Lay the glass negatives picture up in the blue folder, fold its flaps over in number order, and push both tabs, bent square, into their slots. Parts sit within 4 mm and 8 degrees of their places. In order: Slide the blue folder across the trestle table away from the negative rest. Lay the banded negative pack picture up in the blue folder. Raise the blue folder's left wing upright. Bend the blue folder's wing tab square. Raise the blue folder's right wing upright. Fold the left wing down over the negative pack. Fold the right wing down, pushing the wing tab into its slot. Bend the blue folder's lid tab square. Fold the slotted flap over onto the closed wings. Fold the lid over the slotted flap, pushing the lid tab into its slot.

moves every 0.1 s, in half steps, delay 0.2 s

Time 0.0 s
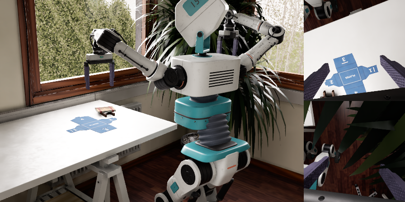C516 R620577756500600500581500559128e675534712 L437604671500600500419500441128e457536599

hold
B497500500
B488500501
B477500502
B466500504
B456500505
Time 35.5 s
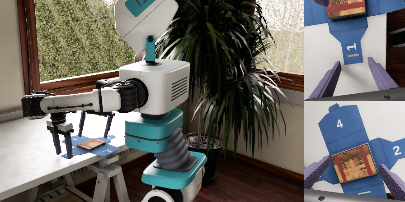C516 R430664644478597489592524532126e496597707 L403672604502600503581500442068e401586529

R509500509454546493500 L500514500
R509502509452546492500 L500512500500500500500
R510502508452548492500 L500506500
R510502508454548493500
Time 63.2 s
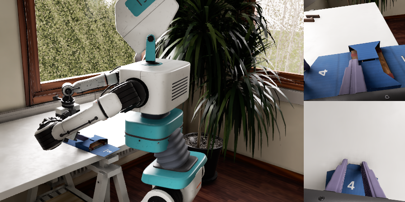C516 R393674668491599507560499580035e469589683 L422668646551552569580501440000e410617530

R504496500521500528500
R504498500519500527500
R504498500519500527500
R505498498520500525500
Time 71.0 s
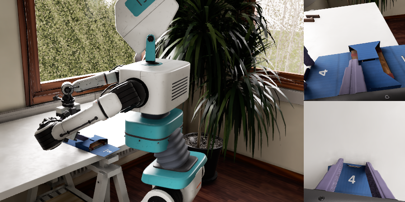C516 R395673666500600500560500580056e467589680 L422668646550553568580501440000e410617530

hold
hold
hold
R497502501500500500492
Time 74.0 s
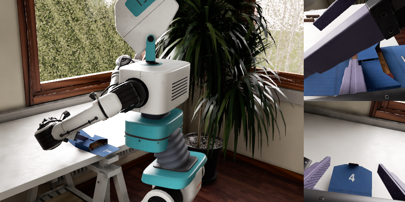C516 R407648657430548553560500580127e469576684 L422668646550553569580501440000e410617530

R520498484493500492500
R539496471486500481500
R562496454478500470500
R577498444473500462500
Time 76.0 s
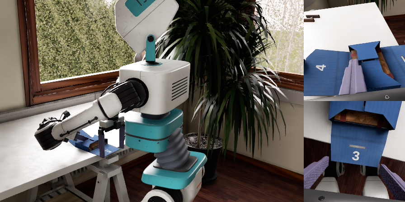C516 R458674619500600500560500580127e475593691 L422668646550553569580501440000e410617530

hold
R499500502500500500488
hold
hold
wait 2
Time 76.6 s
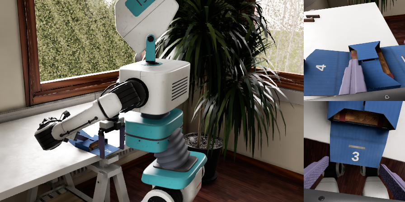C516 R458675619500600500560500580121e475593691 L422668646550553569580501440000e410617530

R498500499500500500493
R499496502498500495500
R499486502489500483500
R495472504482500474500
R491458509481500473500
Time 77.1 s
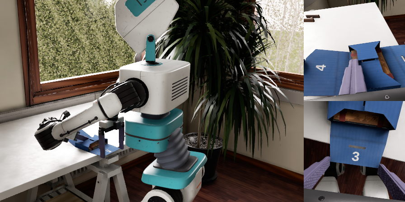C516 R458673619506600495560500580121e477593693 L422668646550553569580501440000e410617530

R482446513482500474500
R470440522484500480500
R458442530489500487500
R446452539496500495500
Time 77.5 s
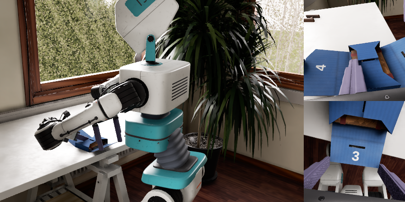C516 R455662622527594480560500580121e480591696 L422668646550553569580501440000e410617530

R446468539497500496500
R465488526492502486500
R483500511483500477500
R494506503481500473504
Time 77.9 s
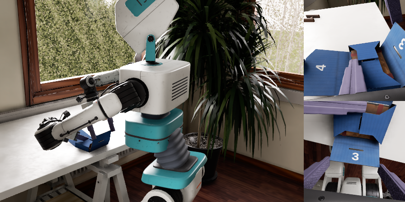C516 R445654629535590474560500580121e478589695 L422668646550553569580501440000e410617530

R495512502482502474500
R494518503485502478500
R493524505490502485500
R493530505
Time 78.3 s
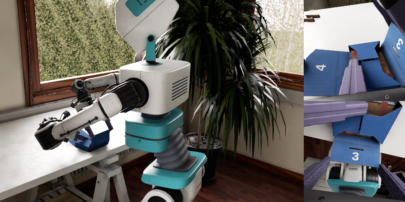C516 R445653629552576461560500580121e475594691 L422668646550553569580501440000e410617530

R494526503
hold
R497510501
hold
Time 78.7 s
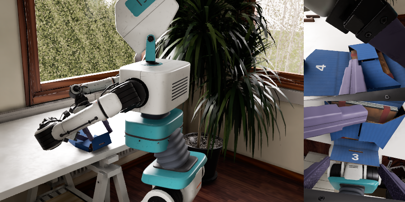C516 R444657630554574460560500580121e475597689 L422668646550553569580501440000e410617530

hold
hold
R499502502500500500500
hold
hold
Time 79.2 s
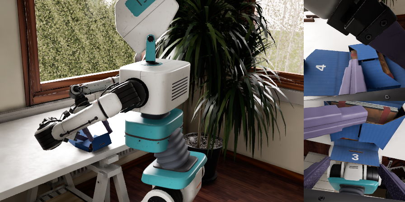C516 R444657630554574460560500580121e475597689 L422668646550553569580501440000e410617530

R500502500
hold
R499502502
hold
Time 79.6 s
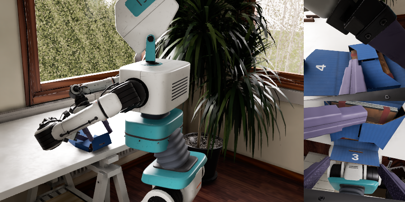C516 R444657630554574460560500580121e475597689 L422668646550553569580501440000e410617530

R499502502
R499502502500500500510
hold
hold
hold
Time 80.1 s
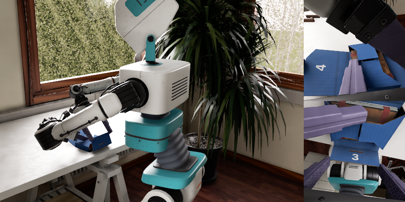C516 R444657630554574460560500580121e475597689 L422668646550553569580501440000e410617530

R501500498501500503500
R509500491511500513500
R519498483520500525500
R530494478528500536500
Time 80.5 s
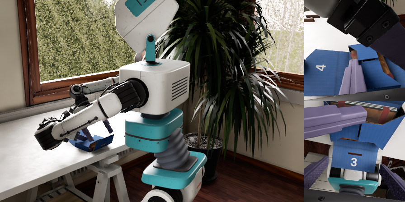C516 R444657630552576461560500580128e476596691 L422668646551553569580501440000e410617530

R538490473533500543500
R539500471536500547500
R538514473535500549500
R527530481527498538500
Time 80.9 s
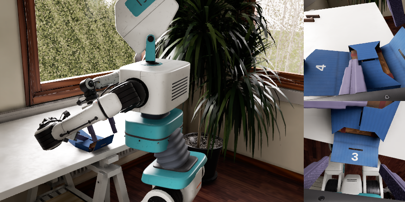C516 R450656625531593478560499580128e479589696 L422668646550553568580501440000e410617530

R515542490518498526500
R505532496508500514500
R501512498
hold
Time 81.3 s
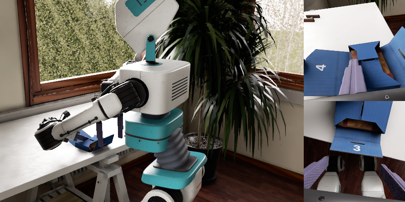C516 R456662621501600499560500580128e476585693 L422668646550553569580501440000e410617530

hold
R499500502501500498480
hold
hold
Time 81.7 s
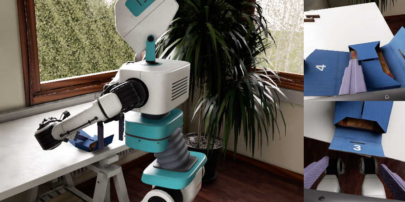C516 R456663620500600500560500580128e475585692 L422668646550553568580501440000e410617530

hold
hold
hold
R494504503501500503500
R481510514508500511500
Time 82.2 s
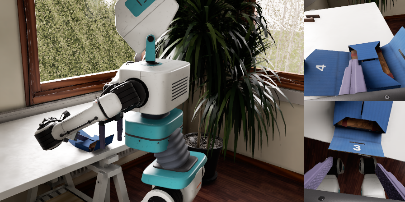C516 R456663620500600501560500580108e475585692 L422668646550553569580501440000e410617530

R468514525514500519500
R457512531515500522500
R455506532514500519500
R461498529512500516500
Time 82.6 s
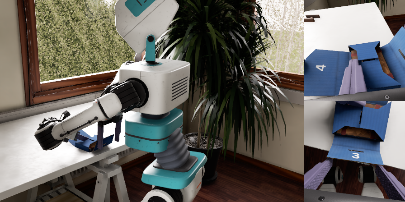C516 R450665625488599509560500580108e474584691 L422668646550553569580501440000e410617530

R468494525508500511500
R468496525
R467502523
R473508519
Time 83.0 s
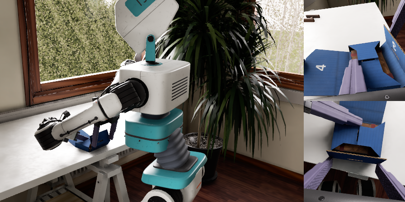C516 R443665630480597515560500580108e474583691 L422668646550553569580501440000e410617530

R482510513497500494500
R492510507488500484500
R496508503483500477500
R501506498481500473500
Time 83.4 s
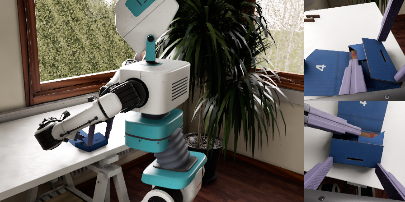C516 R438666634485598511560500580108e476583694 L422668646550553569580501440000e410617530

R504508497482500479500
R504510497
R504514497497500496500
hold
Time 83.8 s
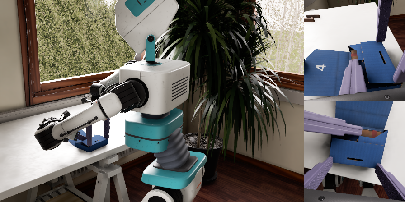C516 R438666634499600500560500580108e478584696 L422668646550553569580501440000e410617530

R504512497
hold
hold
L500494496
L498468492
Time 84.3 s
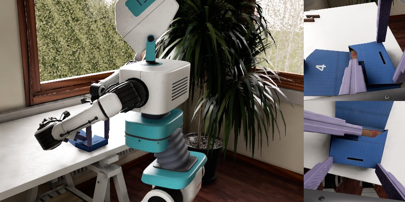C516 R439666634499600501560500580108e478585696 L422668646550553569580501440000e410617530

L487458486494500503500
L468470471490500506500
L442484456485500510500
L423492453483500514500
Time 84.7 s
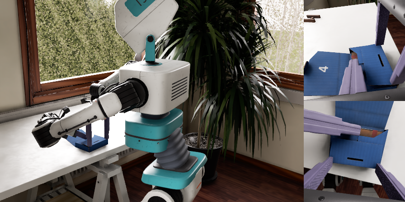C516 R439666634499600500560500580108e478585696 L420662643549557566581500441000e408611527

L414506470482500513500
L412522497483502511500
L416532527485502510500
L422536546488500509500
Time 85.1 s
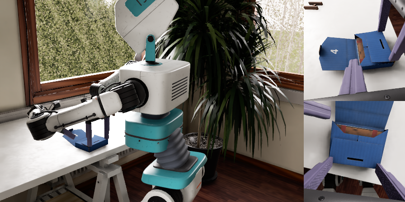C516 R439666634499600500560500580108e478585696 L402662636543569558580500441000e405604531

L437532547491500509500
L456526538493500508500
L487520536
L514512537499498502500
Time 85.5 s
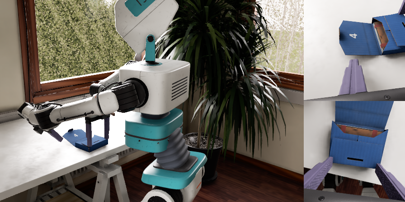C516 R439666634500600500560500580108e478585696 L387669644540575552580499440000e407603554

L532496520504498497500
L544478499511498492500
L559464485516500488500
L573456479516502488500
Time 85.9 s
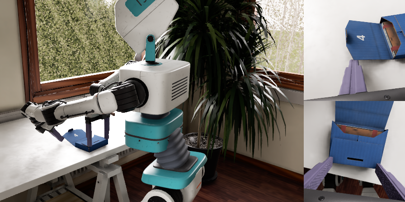C516 R439666634500600500560500580108e478585696 L391669649539575553580500441000e407605551

L573458479512500491500e491500422
L565466481508500493500
L552476481509502500500
L541488475509502505500
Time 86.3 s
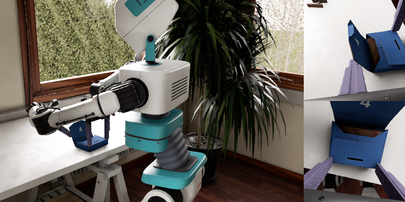C516 R439666634500600500561500580108e478585696 L405660644544566561581500441000e405605534

L530498478
L520508484502500501500
L518516487
L515520490
